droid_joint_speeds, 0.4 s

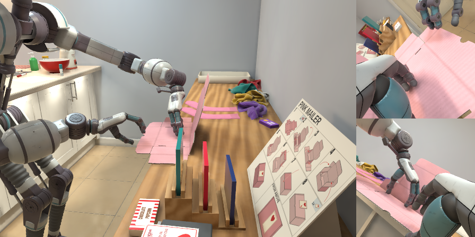R joints 25 41 -45 125 -38 -32 68, 574 -35 32, 64 30 -71, 65 29 71, 51, tips 22 22 153, 30 94 154, 6 94 154. L joints 78 42 -69 91 86 -51 -56, 749 99 24, 25 -1 -97, -3 100 -2, 83, tips 21 -6 153, 30 -110 155, 6 -110 155. Torso joints 479. Base. Camera 935 -1097 476, -15 94 -32, 99 16 -1

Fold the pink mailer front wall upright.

[0.23, -0.05, -0.06, -0.15, 0.16, 0.00, -0.05, 0.57, 0.000, 0.000, 0.000, -0.003, 0.000, 0.000, 0.000, 0.000, 0.000, 0.00, 0.00, 0.00, 0.00, 0.00, 0.00, 0.00, 0.42, 0.000, 0.000, 0.000, 0.000, 0.003, 0.000, 0.000, 0.000, 0.000, 0.000, 0.000, 0.000, 0.000]
